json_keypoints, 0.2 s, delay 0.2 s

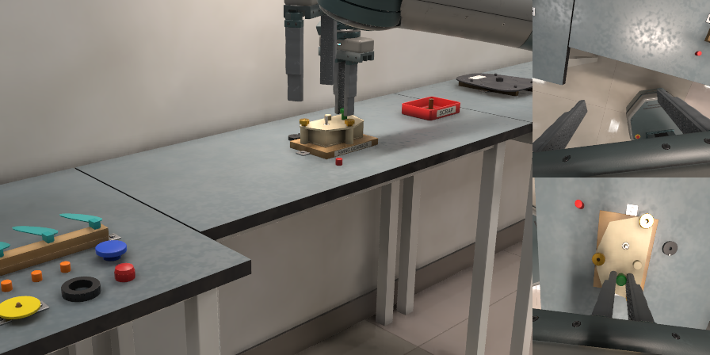R 654 -163 82, 0 0 -100, 92 -40 0, 18. L 559 259 229, 0 0 -100, 0 -100 0, 128. Camera 91 1384 491, 42 -85 -33, -90 -44 -1
{"right": {"points": [653.9, -162.8, 202.4, 636.5, -155.4, 82.5, 671.0, -170.4, 82.4]}, "left": {"points": [559.6, 258.4, 349.5, 559.4, 184.6, 229.4, 559.3, 332.6, 229.6]}}

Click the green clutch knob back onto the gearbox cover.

{"right": {"points": [654.3, -162.2, 204.4, 624.9, -149.5, 84.4, 683.2, -174.9, 84.3]}, "left": {"points": [559.3, 258.6, 349.3, 559.2, 184.8, 229.2, 559.2, 332.8, 229.4]}}
